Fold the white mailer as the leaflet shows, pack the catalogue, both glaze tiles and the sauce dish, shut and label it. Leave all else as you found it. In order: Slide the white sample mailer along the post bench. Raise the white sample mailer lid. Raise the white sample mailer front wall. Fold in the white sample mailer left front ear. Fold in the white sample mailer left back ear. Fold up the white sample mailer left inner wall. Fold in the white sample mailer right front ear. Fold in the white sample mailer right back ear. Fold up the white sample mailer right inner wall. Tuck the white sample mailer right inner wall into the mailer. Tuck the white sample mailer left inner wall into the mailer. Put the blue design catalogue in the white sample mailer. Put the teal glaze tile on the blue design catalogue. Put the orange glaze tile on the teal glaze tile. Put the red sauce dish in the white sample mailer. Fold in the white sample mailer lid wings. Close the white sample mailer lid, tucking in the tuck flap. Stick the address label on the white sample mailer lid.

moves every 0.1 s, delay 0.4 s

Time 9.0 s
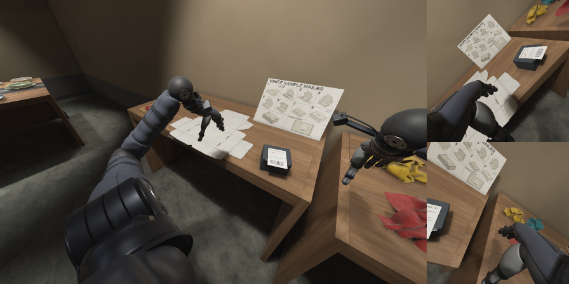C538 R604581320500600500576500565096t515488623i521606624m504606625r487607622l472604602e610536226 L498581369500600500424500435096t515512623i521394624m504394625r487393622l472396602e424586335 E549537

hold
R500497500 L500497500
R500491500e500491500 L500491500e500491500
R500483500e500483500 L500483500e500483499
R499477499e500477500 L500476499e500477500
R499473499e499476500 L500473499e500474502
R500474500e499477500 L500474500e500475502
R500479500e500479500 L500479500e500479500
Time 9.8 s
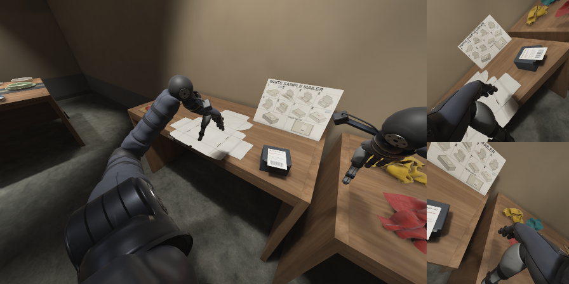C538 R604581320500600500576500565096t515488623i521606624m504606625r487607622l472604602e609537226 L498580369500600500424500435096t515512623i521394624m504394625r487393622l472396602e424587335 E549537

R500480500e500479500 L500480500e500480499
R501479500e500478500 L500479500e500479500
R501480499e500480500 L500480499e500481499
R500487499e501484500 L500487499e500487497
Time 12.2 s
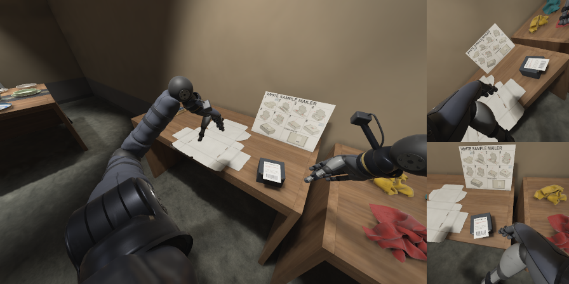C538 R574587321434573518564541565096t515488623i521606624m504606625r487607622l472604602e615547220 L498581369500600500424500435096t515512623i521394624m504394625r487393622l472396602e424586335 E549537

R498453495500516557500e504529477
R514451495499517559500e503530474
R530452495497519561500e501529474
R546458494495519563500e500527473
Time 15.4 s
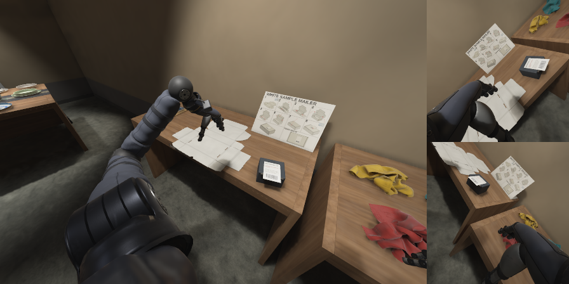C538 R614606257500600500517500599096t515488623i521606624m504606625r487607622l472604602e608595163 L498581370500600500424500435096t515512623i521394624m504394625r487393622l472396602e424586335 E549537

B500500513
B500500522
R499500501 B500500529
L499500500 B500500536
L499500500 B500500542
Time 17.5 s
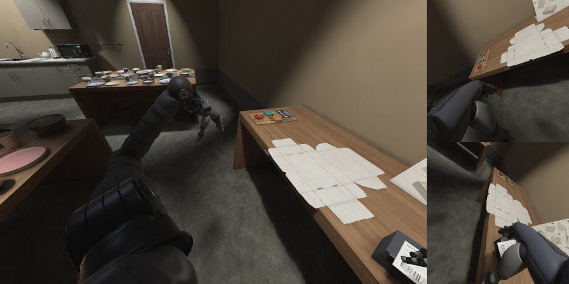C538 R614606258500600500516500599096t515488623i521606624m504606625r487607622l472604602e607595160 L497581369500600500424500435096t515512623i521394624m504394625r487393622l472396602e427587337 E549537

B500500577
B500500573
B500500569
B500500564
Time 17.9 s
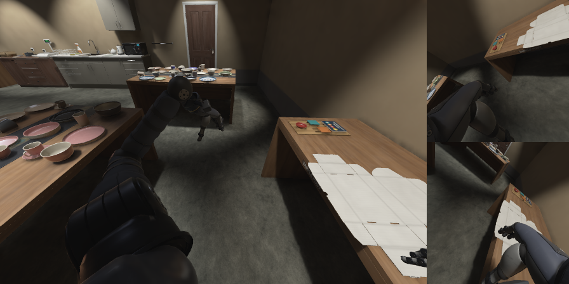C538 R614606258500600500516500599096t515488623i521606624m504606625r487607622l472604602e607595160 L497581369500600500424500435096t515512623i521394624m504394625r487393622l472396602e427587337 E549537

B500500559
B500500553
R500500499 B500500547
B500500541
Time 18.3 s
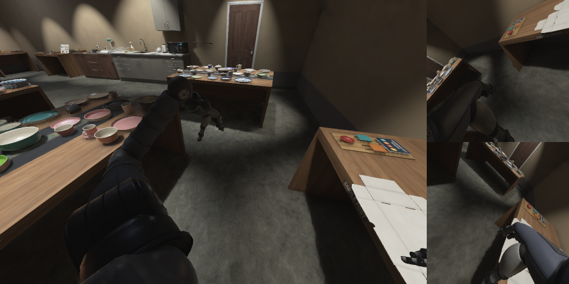C538 R614606258500600500516500599096t515488623i521606624m504606625r487607622l472604602e607595161 L497581369500600500424500435096t515512623i521394624m504394625r487393622l472396602e427587336 E549537

B500500534
L501500499 B500500527
R501500499 B500500519
L501499500 B500500512
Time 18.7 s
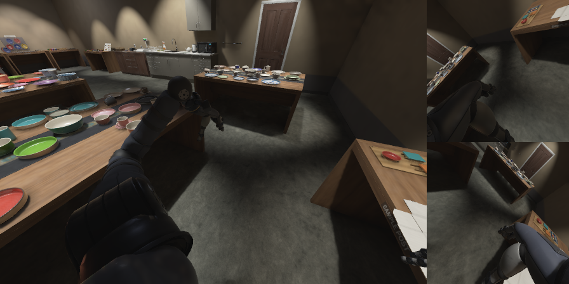C538 R614606257500600500516500599096t515488623i521606624m504606625r487607622l472604602e608595162 L497581369500600500424500435096t515512623i521394624m504394625r487393622l472396602e426587336 E549537

R501500499500501500500 L502499500
R500500499 B503500501
B509500499
B516500500
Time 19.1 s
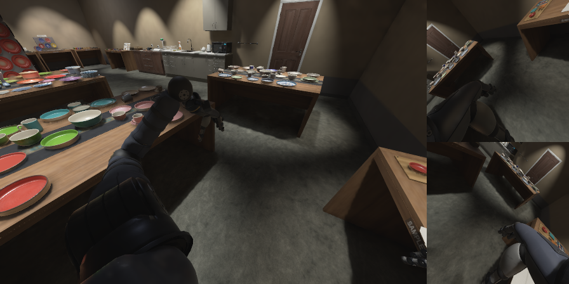C538 R614606257500600500516500599096t515488623i521606624m504606625r487607622l472604602e608595163 L497581369500600500424500435096t515512623i521394624m504394625r487393622l472396602e424587335 E549537

B523500500
B530500500
B536500500
B541500500
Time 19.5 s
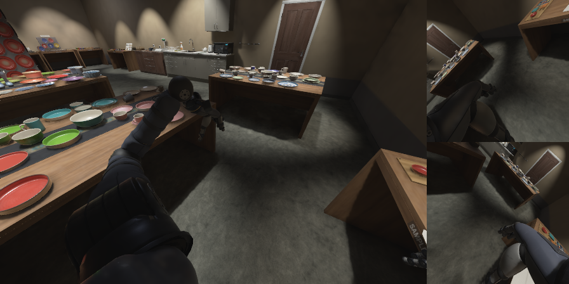C538 R614606257501600500517500599096t515488623i521606624m504606625r487607622l472604602e608595163 L498580370500600500424500435096t515512623i521394624m504394625r487393622l472396602e424586335 E549537

B546500500
B551500500
B556500500
B561500500
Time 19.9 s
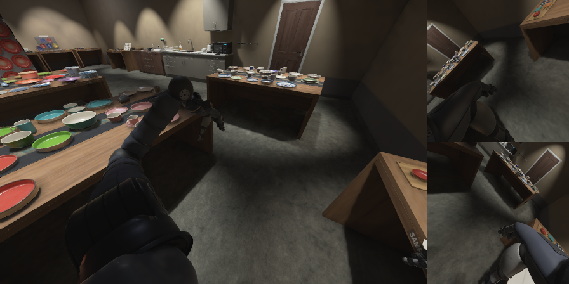C538 R614606257500600500517500599096t515488623i521606624m504606625r487607622l472604602e607595162 L498581370500600500424500435096t515512623i521394624m504394625r487393622l472396602e422586334 E549537

B564500500
B567500500
B570500500
B572500500
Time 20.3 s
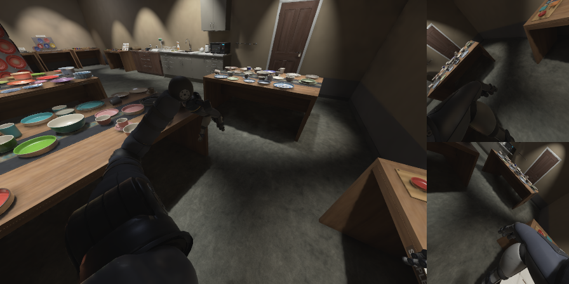C538 R614606257500600500517500599096t515488623i521606624m504606625r487607622l472604602e606595161 L498581370500600500424500435096t515512623i521394624m504394625r487393622l472396602e421586333 E549537

B573500500
B574500500
B574500500
B573500500
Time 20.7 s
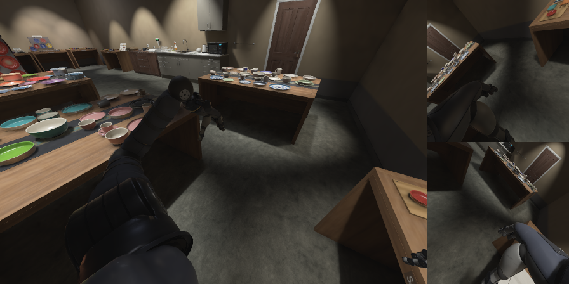C538 R614606257500600500517500599096t515488623i521606624m504606625r487607622l472604602e606595161 L498581370500600500424500435096t515512623i521394624m504394625r487393622l472396602e421586333 E549537

B572500500
B571500500
B568500500
B565500500
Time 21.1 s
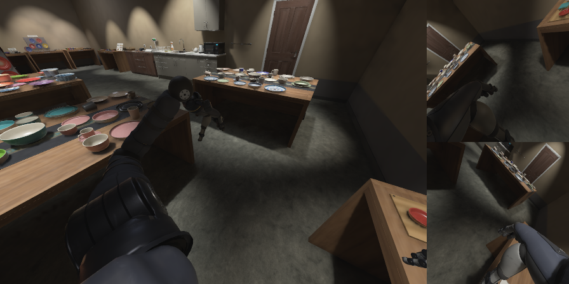C538 R614606257500600500517500599096t515488623i521606624m504606625r487607622l472604602e605595161 L498581369500600500424500435096t515512623i521394624m504394625r487393622l472396602e421586333 E549537

B562500500
B558500500
B553500500
B548500500
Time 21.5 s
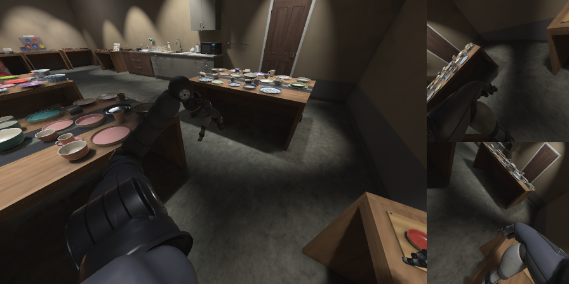C538 R614606257500600500517500599096t515488623i521606624m504606625r487607622l472604602e605595161 L498581369500600500424500435096t515512623i521394624m504394625r487393622l472396602e421586333 E549537

B543500500
B537500500
B531500500
B524500500
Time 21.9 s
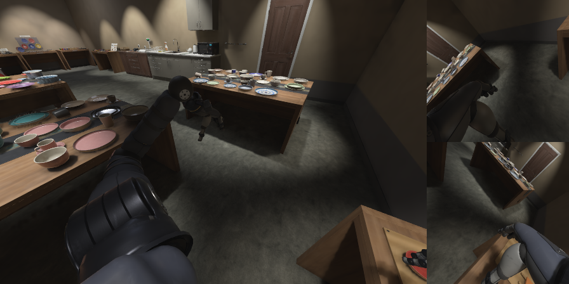C538 R614606257500600500517500599096t515488623i521606624m504606625r487607622l472604602e606595161 L498581369500600500424500435096t515512623i521394624m504394625r487393622l472396602e421586333 E549537

B518500500
B512500500
hold
B501500497
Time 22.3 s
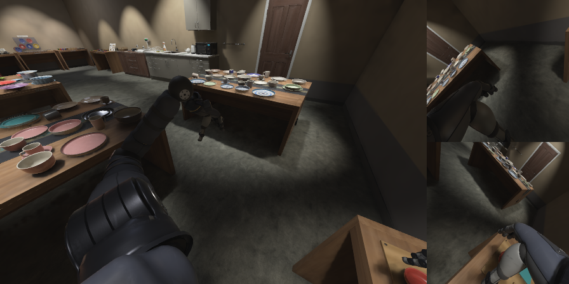C538 R614606257500600500517500599096t515488623i521606624m504606625r487607622l472604602e607595162 L498581369500600500424500435096t515512623i521394624m504394625r487393622l472396602e422586334 E549537

B499500490
B500500482
B500500473
R502501499 B500500466
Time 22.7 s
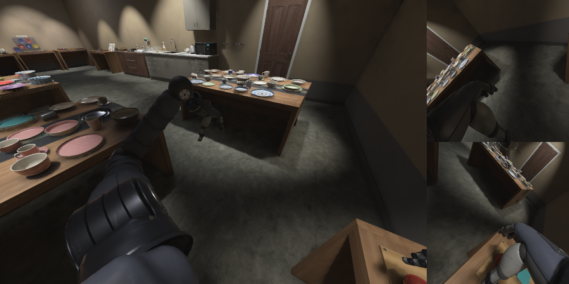C538 R614606257500600500517500599096t515488623i521606624m504606625r487607622l472604602e608595163 L498581369500600500424500435096t515512623i521394624m504394625r487393622l472396602e423586335 E549537

B500500459
L500499499 B500500453
B500500446
L501500500 B500500440
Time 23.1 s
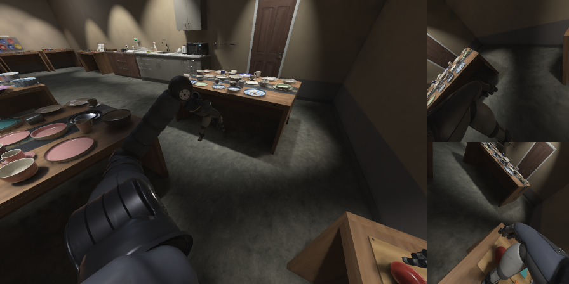C538 R614606257500600500517500599096t515488623i521606624m504606625r487607622l472604602e609595165 L498581369500600500424500435096t515512623i521394624m504394625r487393622l472396602e422586334 E549537

B500500434
R500500499 B500500430
B500500426
L501500499 B500500423
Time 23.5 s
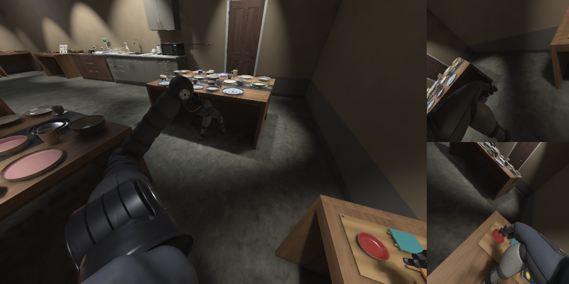C538 R614606257500600500517500599096t515488623i521606624m504606625r487607622l472604602e610595165 L498581369500600500424500435096t515512623i521394624m504394625r487393622l472396602e421586334 E549537

B500500419
B500500417
B500500416
R500500499 B500500416
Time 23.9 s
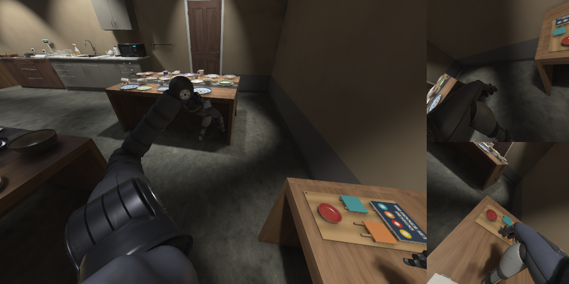C538 R614606257500600500517500599096t515488623i521606624m504606625r487607622l472604602e610595166 L498581369500600500424500435096t515512623i521394624m504394625r487393622l472396602e420586333 E549537

B500500415
B500500416
B500500418
B500500420
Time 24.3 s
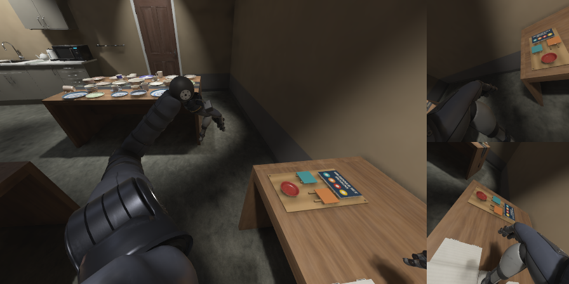C538 R614606257500600500517500599096t515488623i521606624m504606625r487607622l472604602e610595166 L498581369500600500424500435096t515512623i521394624m504394625r487393622l472396602e420586333 E549537

B500500423
B500500427
L499499500 B500500432
B500500437
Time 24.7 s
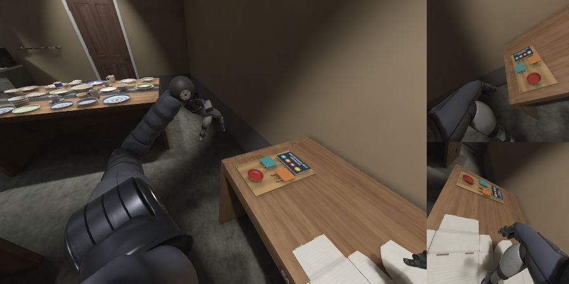C538 R614606257500600500517500599096t515488623i521606624m504606625r487607622l472604602e610595166 L498581369500600500424500435096t515512623i521394624m504394625r487393622l472396602e420586333 E549537

B500500443
B500500449
R500500501 L499500500 B500500455
B500500462
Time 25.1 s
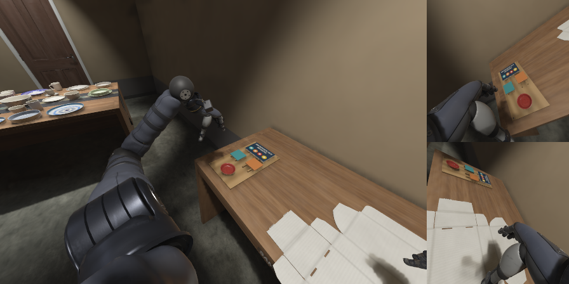C538 R614606257500600500517500599096t515488623i521606624m504606625r487607622l472604602e609595165 L498581369500600500424500435096t515512623i521394624m504394625r487393622l472396602e421586334 E549537

R499499501 B500500469
B500500477
L499500500 B500500485
R500500501 L498500500 B500500493
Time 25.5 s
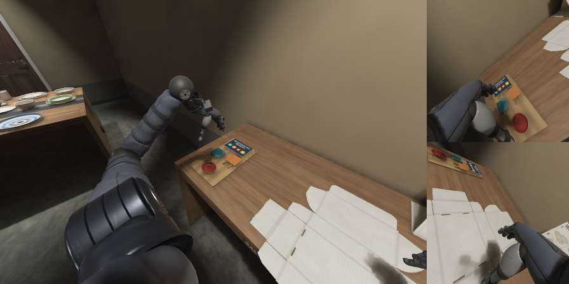C538 R614606257500600500517500599096t515488623i521606624m504606625r487607622l472604602e609595164 L498581369500600500424500435096t515512623i521394624m504394625r487393622l472396602e422586335 E549537

hold
hold
hold
hold
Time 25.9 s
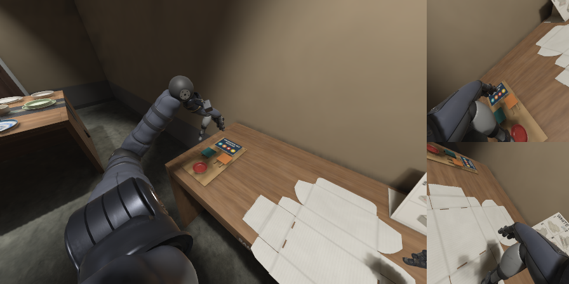C538 R614606257500600500517500599096t515488623i521606624m504606625r487607622l472604602e608595163 L498581369500600500424500435096t515512623i521394624m504394625r487393622l472396602e423586335 E549537

E496502
E477511
E445526
E411543
E387555
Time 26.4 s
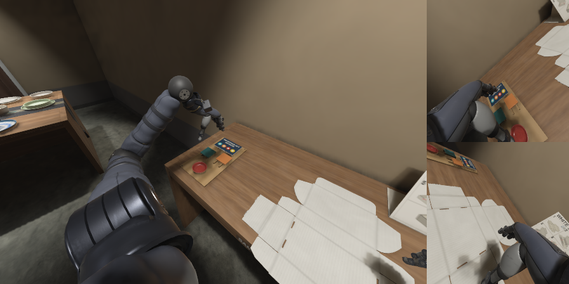C538 R614606257500600500517500599096t515488623i521606624m504606625r487607622l472604602e608595163 L497581369500600500424500435096t515512623i521394624m504394625r487393622l472396602e424586335 E549537

E380558
E391553
E420539
hold
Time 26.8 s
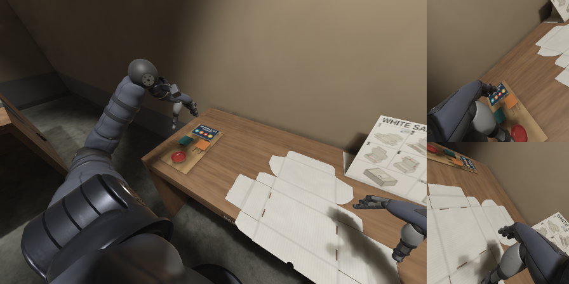C544 R603603285500600500493500600096t515488623i521606624m504606625r487607622l472604602e620592193 L463578366500600500442500419096t515512623i521394624m504394625r487393622l472396602e400584315 E535544

hold
hold
hold
hold
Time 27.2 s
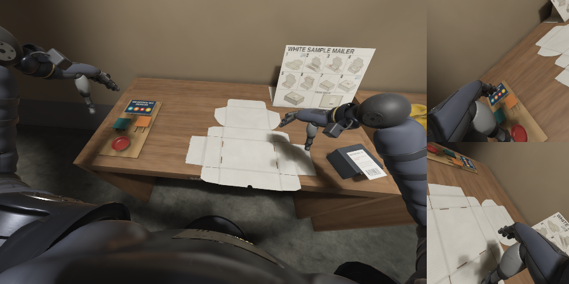C557 R569599327500600500451500587096t515488623i521606624m504606625r487607622l472604602e624588250 L407573341500600500482500402096t515512623i521394624m504394625r487393622l472396602e372579267 E510556

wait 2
Lt504498501i500498499
Lt531479502i501490496m500493499r500498499
Lt555449491i503474485m500482496r499488496l498496498
Lt553422471i505467477m500469489r497480491l494491493
Lt519413454i505473478m500464480r496468480l490485487
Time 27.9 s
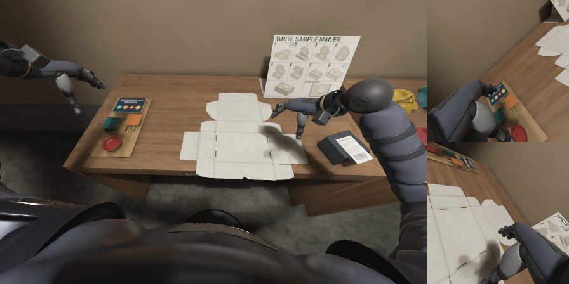C558 R565598330500600500447500585096t515488623i521606624m504606625r487607622l472604602e623587256 L403573337500600500486500401096t515512623i521394624m504394625r487393622l472396602e370579262 E508557

Lt489434461i503483483m500476485r496476483l491485485
Lt480464478i501493492m501488490r498487488
Lt485486493i500497496m501495495r499496495l497494493
Lt491495499i500498497m500496496r500497496
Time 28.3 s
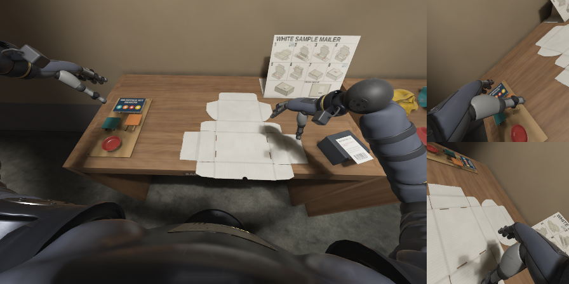C558 R565598330500600500447500585096t515488623i521606624m504606625r487607622l472604602e623587256 L403573337500600500486500401067t578449606i525368609m504368618r485377615l468391599e370579262 E508557

Rt504502501i500502499 Lt494497499
Rt531521502i501510496m500507499r500502499 Ll499498497
Rt555551491i503526485m500518496r499512496l498503498 Lt499499499
Rt554578471i505533477m500531489r497520491l494509493
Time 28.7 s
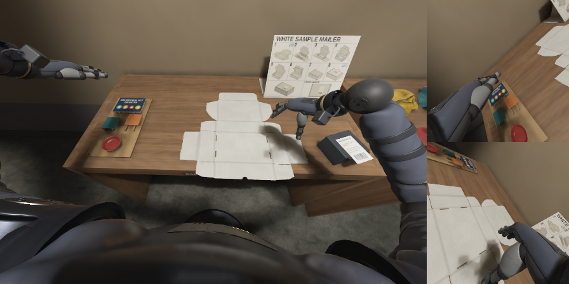C558 R565598330500600500447500585096t515488623i521606624m504606625r487607622l472604602e623587256 L403573337500600500486500401029t560399576i526360601m505348604r483357599l461380589e370579262 E508557

Rt519587454i505527478m500536480r496532480l490515487
Rt488566461i503517483m501523485r496524483l490517483
Rt480536478i501507492m501512490r498513488l494511489
Rt486514492i500503496m500505495r499505494l497506493
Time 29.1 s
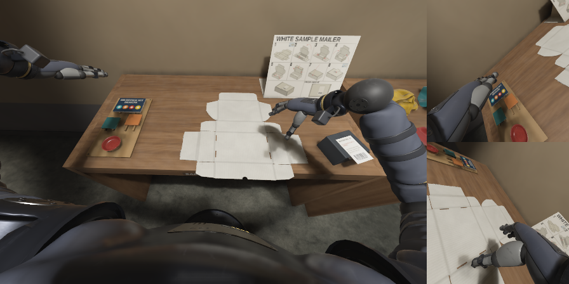C558 R565598330500600500447500585085t561521621i523622616m504620623r487615619l471605602e623587256 L403573337500600500486500401028t555396575i526360601m504346602r483355597l461380589e370579262 E508557

Rt492506497i500502497m500504496l499503496
R506509499500497500500t495503499l499503496 L507506498500502500500
R518528497501492501500l499502497 L522519496501507500500
R527544496502488503500t498501500 L534529494501512499500
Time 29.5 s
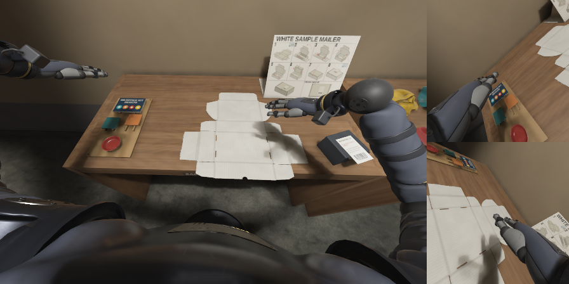C558 R565598330500600500447500585031t562599576i526641600m505650605r483642601l461621588e623587256 L403573337500600500486500401028t556396575i526360601m504346602r483355597l461380589e370579262 E508557

R531550496503487503500 L539532493501513499500
R531549497503487502500 L538533494501513499500
R529549498503486502500t501500500 L537533495501513499500
R526548498502487502500 L537533495501513499500
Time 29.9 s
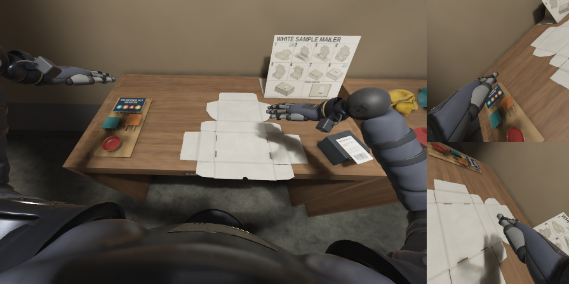C558 R570606329499600501441499581028t556603575i526641601m504653602r482644598l460622587e625588251 L409578336500600501479501402028t556396575i526360601m504346602r483355597l461380589e372581262 E508557

R522545499502489501500 L538533496501513499500
R515539499502493501500 L538533496501513499500
R507533499501497500500t498501500 L538533497502512499500
R501528500 L538533497502512499500
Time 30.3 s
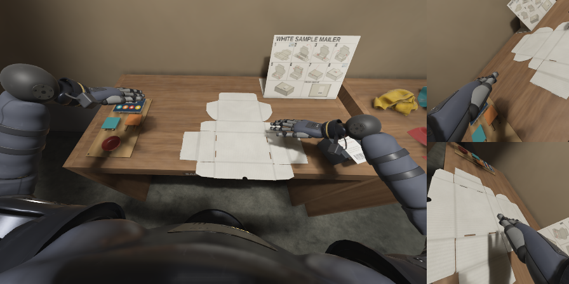C558 R582627328495600504426493567028t556604575i526641601m504653602r482644598l460621588e627589238 L425592334502600502460502408028t556396575i526360601m504346602r483355597l461380589e376591260 E508557

R500523500 L539532498501513499500e517520503
R500517500t501500500 L539532499501513499500
R500512499 L540533499501513498500
Ri500501499m499499502 L540533500501513498500
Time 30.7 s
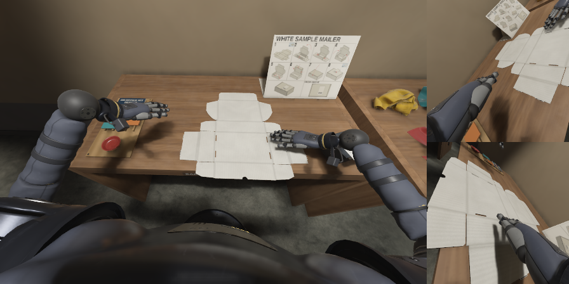C558 R587643328493600505421491560028t556604575i526641601m504653602r482644598l460621588e624594235 L442607332503600503444504417028t556396575i526360601m504346602r483355597l461380589e380598258 E508557

Rt499500500i500500499 L540533502501513499500
Rm499497504 L539533502502512499500
Rt499500500i500497502m499494507r500498503 L537534501501511499500
Ri500497503m499494508 L530534501501509499500
